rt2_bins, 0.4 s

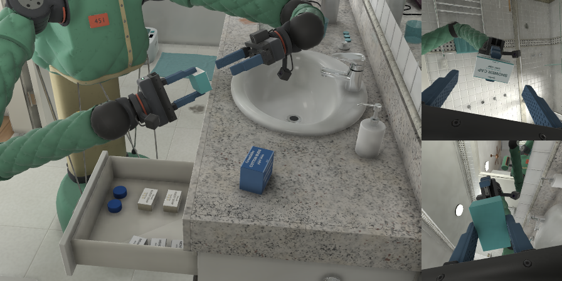R 817 -145 539, 26 93 26, 39 14 -91, 43. L 837 -64 562, -27 -93 -26, 88 -34 33, 101. Camera 1609 -745 1093, -63 51 -59, 63 78 1

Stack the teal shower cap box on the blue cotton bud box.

0 128 128 128 128 128 128 177 120 93 119 128 128 128 21
